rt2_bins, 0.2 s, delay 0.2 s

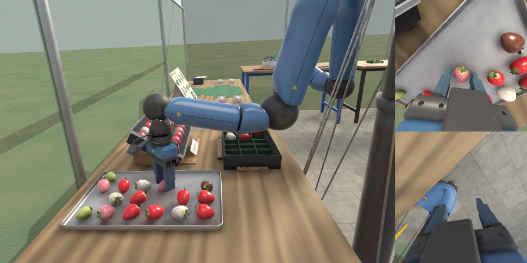R 308 -383 91, 0 0 -100, 1 -100 0, 71. L 414 441 32, 0 0 -100, -94 33 0, 45. Base. Camera -52 935 421, 54 -77 -34, -83 -55 -5

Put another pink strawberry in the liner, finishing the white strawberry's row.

0 128 128 128 128 128 128 64 128 128 128 128 128 128 170 128 128 128
